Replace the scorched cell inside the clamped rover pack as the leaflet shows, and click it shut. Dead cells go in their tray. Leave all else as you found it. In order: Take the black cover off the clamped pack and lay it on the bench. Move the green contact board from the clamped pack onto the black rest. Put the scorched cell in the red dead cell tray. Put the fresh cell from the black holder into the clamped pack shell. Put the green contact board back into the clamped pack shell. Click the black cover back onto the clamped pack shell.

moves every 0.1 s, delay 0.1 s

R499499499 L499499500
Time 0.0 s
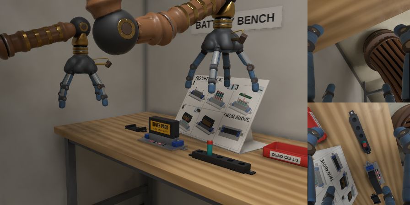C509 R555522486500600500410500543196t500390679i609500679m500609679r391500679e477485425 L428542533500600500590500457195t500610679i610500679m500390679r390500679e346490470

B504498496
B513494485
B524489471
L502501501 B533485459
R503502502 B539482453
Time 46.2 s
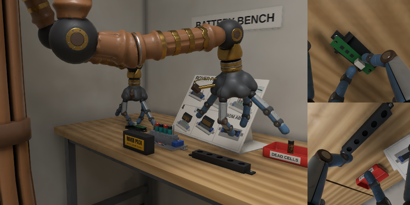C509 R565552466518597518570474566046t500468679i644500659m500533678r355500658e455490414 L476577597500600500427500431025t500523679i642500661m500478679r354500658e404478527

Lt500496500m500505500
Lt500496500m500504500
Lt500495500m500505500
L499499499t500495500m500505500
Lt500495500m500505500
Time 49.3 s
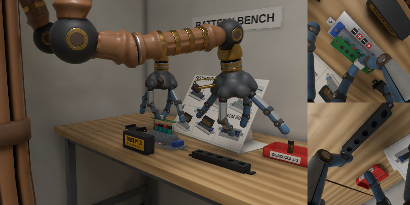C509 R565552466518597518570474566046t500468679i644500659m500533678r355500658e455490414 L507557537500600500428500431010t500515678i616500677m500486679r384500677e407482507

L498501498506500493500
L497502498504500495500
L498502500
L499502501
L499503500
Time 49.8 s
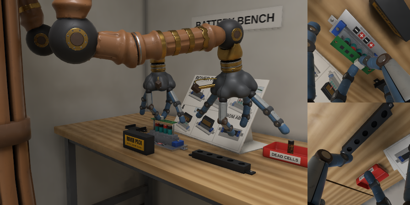C509 R565552466518597518570474566046t500468679i644500659m500533678r355500658e455490414 L507558537506600505428508431010t500515678i616500677m500486679r384500677e403485504

L499504500
L499504500
L498504500
L498503499
L499503500
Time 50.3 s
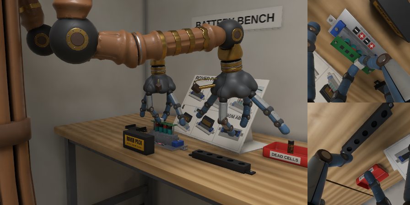C509 R565552466518597518570474566046t500468679i644500659m500533678r355500658e455490414 L507560537506600505428508431009t500515678i616500677m500486679r384500677e403485504

L499502500
hold
hold
Lt500497498m500507496
L499499500t500501500m500501500
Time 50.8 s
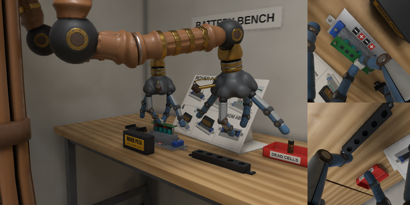C509 R565552466518597518570474566046t500468679i644500659m500533678r355500658e455490414 L507561537506600505428508431009t500515679i616500677m499486679r384500677e403485504

Lm500499500
Lt500501500m500498500
Lt500502500m500498500
L499497499t500503500m500497500
L498487499t500509500i512500493m500491500r487500494
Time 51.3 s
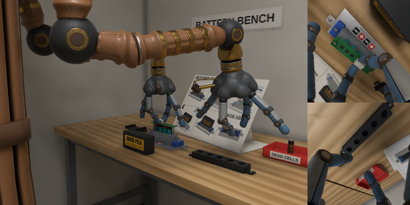C509 R565552466518597518570474566046t500468679i644500659m500533678r355500658e455490414 L507561537506600505428508431014t500518679i616500677m499484679r384500677e403484504

L496479497t500513500i517500490m500486500r483500491
L485483484499500501500t500516500i517500490m500482500r479500487
L474492470498500502500t500517500i516500489m500481500r482500487
L467498462498500503500i513500490m500485500r487500490
L466502460498500503500t500507500i510500492r492500493
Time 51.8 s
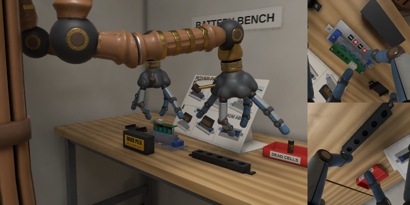C509 R565552466518597518570474566046t500468679i644500659m500533678r355500658e455490414 L500554528505600503428506431055t500538679i637500665m499463679r360500663e397487500

L467508461498500503500i506500495r496500496
L470513466497500503500i503500497
L480518478498500503500r498500499
L490521490i501500499
L496515497
